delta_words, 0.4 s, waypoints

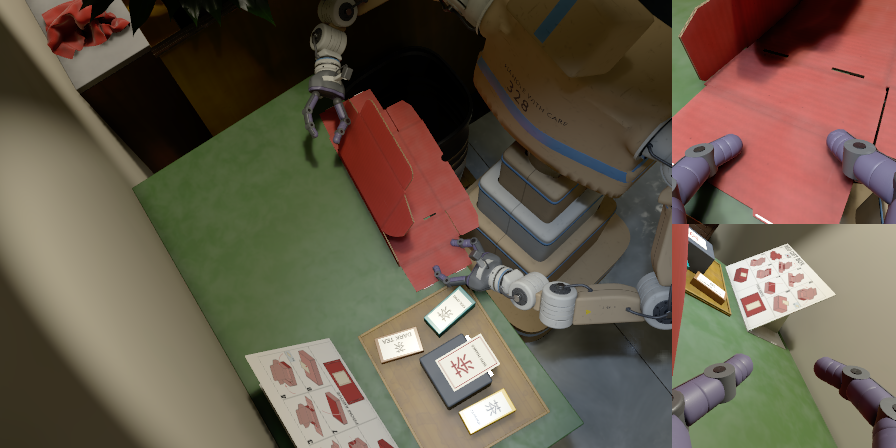R -235 1494 750, -3 7 -100, -74 -68 -2, 42, tips 0 -30 146, 0 29 147. L 23 1675 506, -71 50 50, 58 0 82, 58, tips 0 38 146, 0 -37 146. Base. Camera 2549, -13 93 33, 99 14 0

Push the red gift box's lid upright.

R left 52 down 14 near 15 tipnear 2 cw 6 tipleft 13t500499500i500500500 L right 3 down 16 away 1 tipnear 1 tipright 2 close 15t500493500i500510500
